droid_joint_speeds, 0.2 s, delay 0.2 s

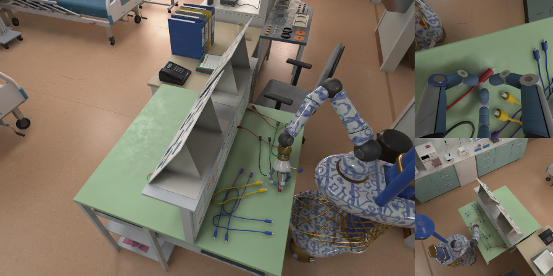R joints 44 55 66 124 -29 32 -8, 403 190 17, -12 54 -84, 75 60 28, 22, tips 0 -19 132, 16 9 133, -16 10 132. Torso joints 467. Base. Camera 532 962 1185, 21 -62 -75, -95 -32 0

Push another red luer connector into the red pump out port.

[-0.02, 0.01, -0.03, 0.00, -0.01, -0.02, 0.00, 0.84, 0.000, 0.000, 0.000, 0.000, 0.000, 0.000, 0.000, 0.000, 0.000, 0.000, 0.000, 0.000, 0.00]
